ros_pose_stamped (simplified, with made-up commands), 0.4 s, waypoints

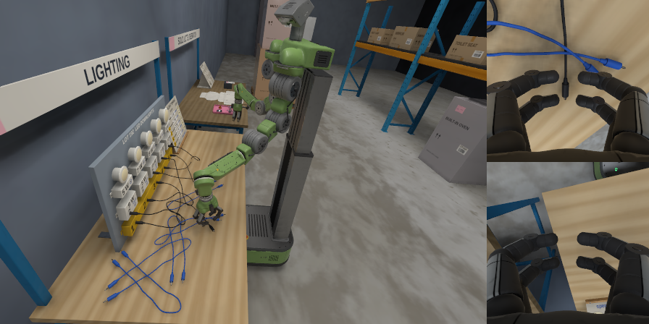R 271 -484 919, 0 0 -100, 18 98 0, 22, tips 18 -19 131, 18 19 131, -18 19 131, -18 -20 131. L 383 500 817, -9 -7 -99, -80 -59 12, 22, tips 18 19 131, 18 -19 131, -18 -19 131, -18 19 131. Base. Camera 312 1257 1636, -7 -84 -54, -99 1 10
right_pose: {position: {x: 0.2714, y: -0.4840, z: 0.9190}, orientation: {x: 0.090, y: 0.996, z: 0.001, w: 0.001}}
right_gripper: {position: 0.0224}
right_thumb: {thumb_x: 0.0184, thumb_y: -0.0192, thumb_z: 0.1308}
right_index: {index_x: 0.0184, index_y: 0.0192, index_z: 0.1307}
right_middle: {middle_x: -0.0184, middle_y: 0.0189, middle_z: 0.1309}
right_ring: {ring_x: -0.0184, ring_y: -0.0196, ring_z: 0.1307}
left_pose: {position: {x: 0.3827, y: 0.5001, z: 0.8166}, orientation: {x: 0.891, y: -0.449, z: -0.026, w: 0.052}}
left_gripper: {position: 0.0220}
left_thumb: {thumb_x: 0.0180, thumb_y: 0.0192, thumb_z: 0.1311}
left_index: {index_x: 0.0184, index_y: -0.0188, index_z: 0.1309}
left_middle: {middle_x: -0.0184, middle_y: -0.0189, middle_z: 0.1308}
left_ring: {ring_x: -0.0184, ring_y: 0.0191, ring_z: 0.1307}
base: {forward: 0.0000, left: 0.0000, turn_left: 0.000}

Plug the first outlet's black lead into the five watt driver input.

right_pose: {position: {x: 0.2712, y: -0.4841, z: 0.9190}, orientation: {x: 0.090, y: 0.996, z: 0.001, w: 0.001}}
right_gripper: {position: 0.0223}
right_thumb: {thumb_x: 0.0184, thumb_y: -0.0195, thumb_z: 0.1306}
right_index: {index_x: 0.0184, index_y: 0.0194, index_z: 0.1307}
right_middle: {middle_x: -0.0184, middle_y: 0.0195, middle_z: 0.1308}
right_ring: {ring_x: -0.0184, ring_y: -0.0195, ring_z: 0.1309}
left_pose: {position: {x: 0.3826, y: 0.4996, z: 0.8148}, orientation: {x: 0.891, y: -0.451, z: -0.026, w: 0.050}}
left_gripper: {position: 0.0219}
left_thumb: {thumb_x: 0.0181, thumb_y: 0.0192, thumb_z: 0.1311}
left_index: {index_x: 0.0184, index_y: -0.0187, index_z: 0.1310}
left_ring: {ring_x: -0.0184, ring_y: 0.0190, ring_z: 0.1308}
base: {forward: 0.0002, left: 0.0000, turn_left: 0.000}
